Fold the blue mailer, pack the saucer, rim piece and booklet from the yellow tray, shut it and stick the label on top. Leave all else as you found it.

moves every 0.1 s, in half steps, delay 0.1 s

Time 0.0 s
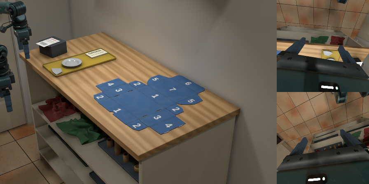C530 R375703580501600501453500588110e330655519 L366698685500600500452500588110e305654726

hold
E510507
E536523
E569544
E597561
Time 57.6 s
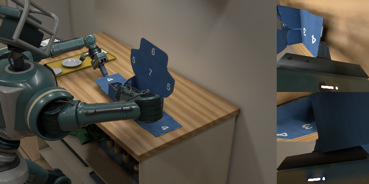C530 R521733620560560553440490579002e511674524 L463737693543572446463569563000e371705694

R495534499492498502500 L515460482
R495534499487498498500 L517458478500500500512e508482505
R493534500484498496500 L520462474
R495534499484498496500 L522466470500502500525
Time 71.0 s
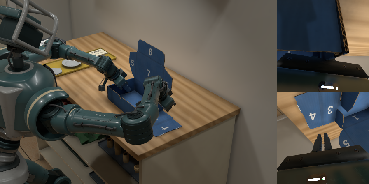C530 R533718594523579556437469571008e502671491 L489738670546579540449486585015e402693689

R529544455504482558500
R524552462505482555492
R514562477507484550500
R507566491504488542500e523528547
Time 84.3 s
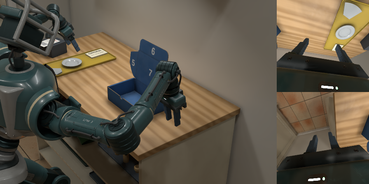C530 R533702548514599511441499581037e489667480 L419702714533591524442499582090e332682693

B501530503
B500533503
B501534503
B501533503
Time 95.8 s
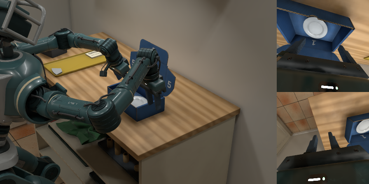C530 R518702573513599511440499580037e476667503 L487716648533591524441501581110e415678685

L405486587495468503500e427488579
L404498590493456504494e422480573
L404502590493452504500e415466565
L403506588493452504495e413474557
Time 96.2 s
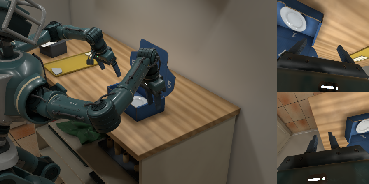C530 R518702573513599511440499580037e476667503 L468712666528592527426503568100e400676702

L400508587491452505500e405484555
L399510586491452505494e401486548
L401512585492452502500e398492540
L400512583492452502494
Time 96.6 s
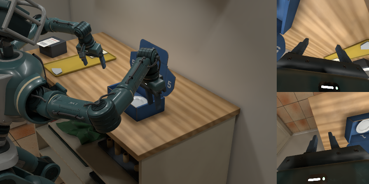C530 R518702573514598511440499580037e476667503 L447713684516594529408504539089e380671714

L400512583493452504500
L398512579491452505494
L399514577493452504500
L398514572492454502496
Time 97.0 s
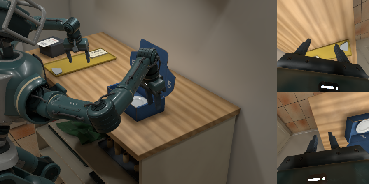C530 R518702573513599511440499580037e476668503 L426715701505596527400504505077e358674720

L398516568492456502500
L405518559493460504500e406512489
L418518550495468503500e420510486
L436522537497480502500e434510485
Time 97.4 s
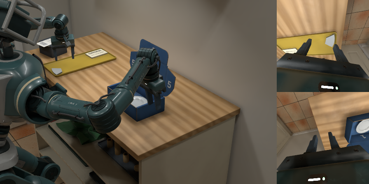C530 R518702573513599511440499580037e476667503 L405719716495598521404501473073e336678719

L453526527
L472522516501498502500
hold
L498502501
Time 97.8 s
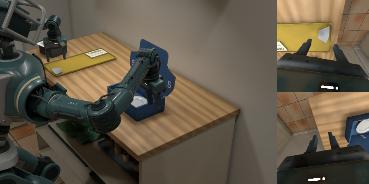C530 R518702573513599511440500580037e476667503 L394724722493598519407500464073e325680717

hold
hold
L499510503500500500492
L497520506
L495526507500498500500
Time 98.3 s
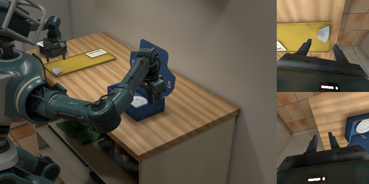C530 R518702573513599511440500580037e476667503 L394724722492598519407500464073e324680717

L497524506500498500492
L497524506
L495524507500498500492
L495524507
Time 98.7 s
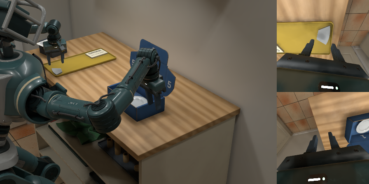C530 R518702573513599511440500580037e476667503 L393730723492598519407500463057e323682716

L497524506500500500492
L498526504
L497526502500500500492
L498524501
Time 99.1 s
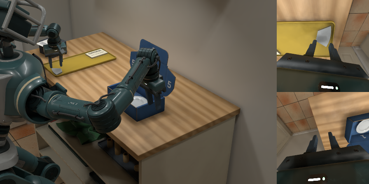C530 R518702573513599511440500580037e476667503 L392735725492598519407499462041e322683716

L501520502500498500492
L500512500
L500504500499500498492
hold
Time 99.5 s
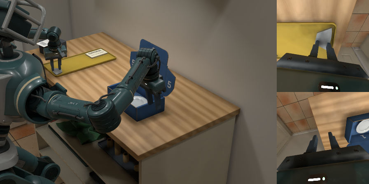C530 R518702573513599511440500580037e476667503 L392739725492598519408500461025e322684716

L500504500500500500497
hold
L500504500
L501504502
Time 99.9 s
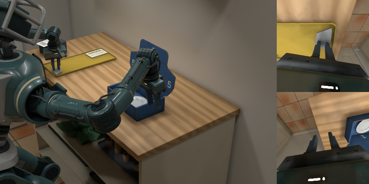C530 R518702573513599511440500580037e476667503 L392739725492598519408500462016e322684716

L506504506
L511504512
L513504515
L513504515
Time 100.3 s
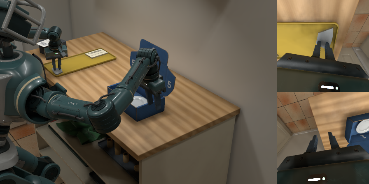C530 R518702573514598511440499580037e476667503 L394739726492598519408500462015e323684716

L513504515
L513502515
L509494511
L503484505500500500512
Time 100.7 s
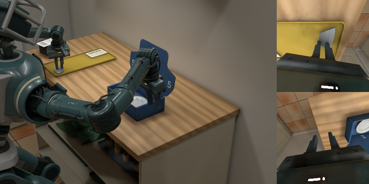C530 R518702573513599511440500580037e476667503 L396739729492598519408500462015e325684717

L503480501
L503484498502500499522
L503490498
L501490497500500500515
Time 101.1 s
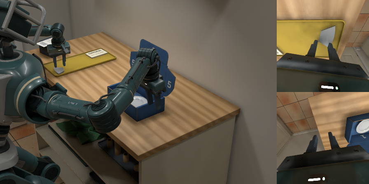C530 R518702573513599511440500580037e476667503 L397735729492598519408500462039e326683717

L501490497
L502490499500500500513
L503490498
L503488498500500500513
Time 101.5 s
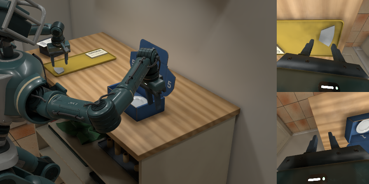C530 R518702573513599511440500580037e476667503 L397733729492598519408500462060e327683717

L501490497
L501490497
hold
hold
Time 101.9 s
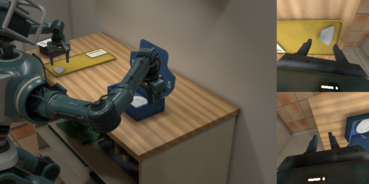C530 R518702573513599511440500580037e476667503 L397731728492598519408500462072e327683718

hold
L492520493500500500496
L486538487
L488542491
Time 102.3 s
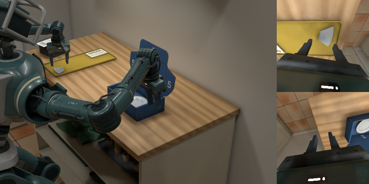C530 R518702573513599511440500580037e476667503 L396734727492598519408500462068e326683717

L496534498
L500526500
L500520500
L500512500
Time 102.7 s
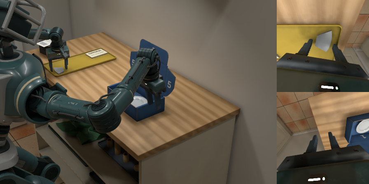C530 R518702573513599511440500580037e476667503 L395741727492598519408500462068e325685717

hold
hold
L499502498500500500492
L497500499
hold
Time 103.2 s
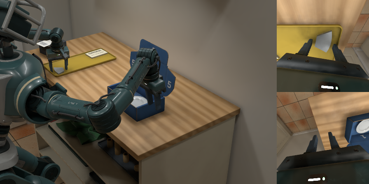C530 R518702573513599511440500580037e476667503 L395741726492598519408500462064e325685717

L497500499500500500492
hold
L500500500500500500492
hold
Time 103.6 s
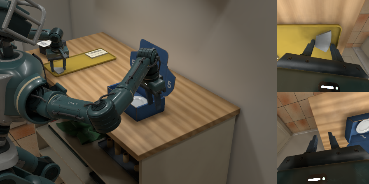C530 R518702573513599511440500580037e476667503 L395741726492598519408500462048e325685717

L500500500500500500492
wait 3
Re500500500 L514460488e514484504
L529422474500502500500e533472509
L553412456500514500500
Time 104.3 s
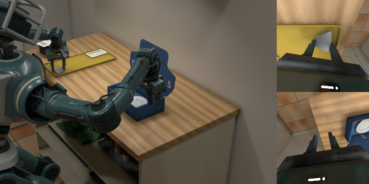C530 R518702573514599511440500580037e476667503 L396738726492598519408500462047e325684717

L571426443500528500500
L584442433500538500500
L590454428500542500500
L592464424500542500500
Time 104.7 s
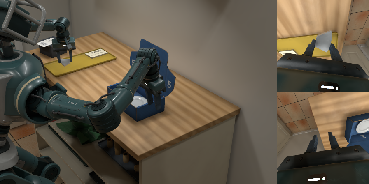C530 R518702573514599511440500580037e476667503 L412721712496598521402500482047e345677720

L592470424500544500500e601474495
L594476423500544500500
L596480422499544498500
L598484421499544498500
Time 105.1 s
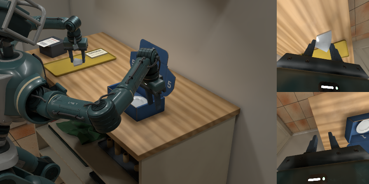C530 R518702573514599511440500580037e476667503 L429715698502598521400499510047e362673719

L598488421500544500500
L598492421500542500500e598488458
L597494419499542498500e592488452
L596496422499544498500e586490446
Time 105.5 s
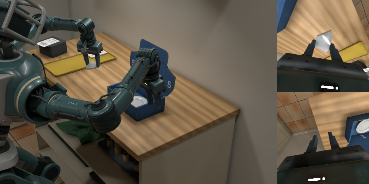C530 R518702573514599511440500580037e476667503 L452712679508598519410499544047e389670709

L596498422499544498500
L597502424500544500500
L598504421499542498500
L599510423499536498500
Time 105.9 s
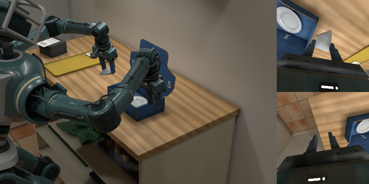C530 R518702573514599511440500580037e476667503 L470712665513598515426499567047e402670699

L596514426501528497500
L587518434e560504408
L578520444501504497500e549504409
L564524459e539508420
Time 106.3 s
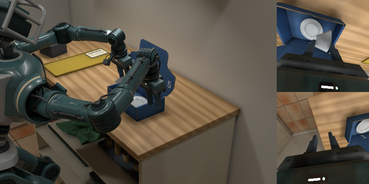C530 R518702573514599511440500580037e476667503 L489715649516598512441500581047e417671680

L547526473
L525518488
L508506498500500500500
hold
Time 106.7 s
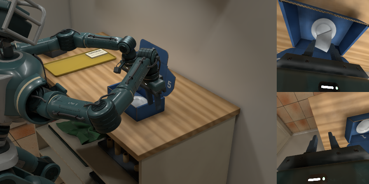C530 R518702573513599511440500580037e476667503 L500720642517598512441500581047e423673666

L501500502
hold
hold
L500522500
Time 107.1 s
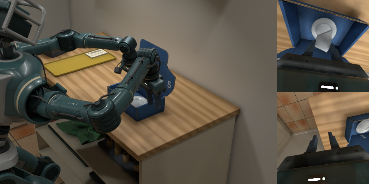C530 R518702573513599511440500580037e476667503 L500720642517598512441500581047e423673666

L500544500
L500560500
L500562500
L500554500
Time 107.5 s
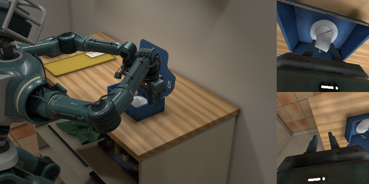C530 R518702573513599511440500580037e476667503 L500727642517598512441500581047e423678667

L498540501
L500526500
L500518500
L500508500
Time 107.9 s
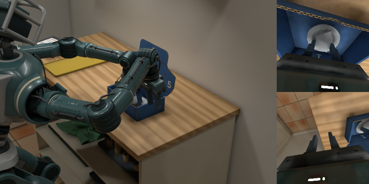C530 R518702573513599511440500580037e476667503 L500737642517598512441500581047e423683667

hold
hold
hold
L500502500500500500513
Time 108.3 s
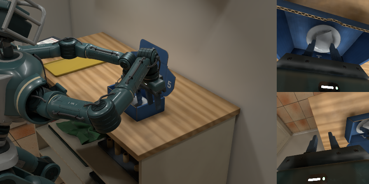C530 R518702573513599511440500580037e476667503 L500738642517598512441500581047e423683668

hold
hold
hold
L499490498
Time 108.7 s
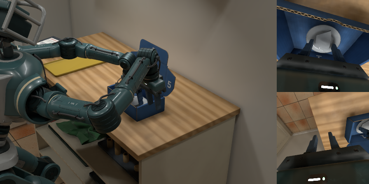C530 R518702573513599511440500580037e476667503 L500738642517598512441500581060e423684668

L495472496
L489444502e492466514
L482414513e488448523
L471404533e477448543
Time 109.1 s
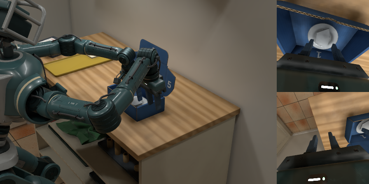C530 R518702573513599511440500580037e476667503 L498730642517598512441500581060e423680669

L454414561e460458571
L439436586e446468591
L433458601e434482598
L433476608500500500500e429492594
